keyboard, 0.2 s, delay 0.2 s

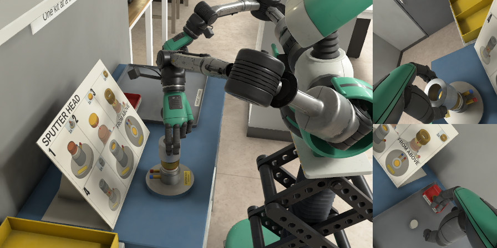R -22 623 1186, -1 100 0, -97 -1 -24, 46, tips 15 17 125, 24 77 125, 7 77 125, -10 41 66, -21 39 60. L -22 645 815, 0 100 0, -16 0 99, 52, tips 16 -15 124, 24 -83 125, 6 -82 125, -10 -43 56, -22 -42 51. Base. Camera 1643, 2 58 81, 100 -3 0

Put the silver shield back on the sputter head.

L> d1 f4 w1 l1 x15
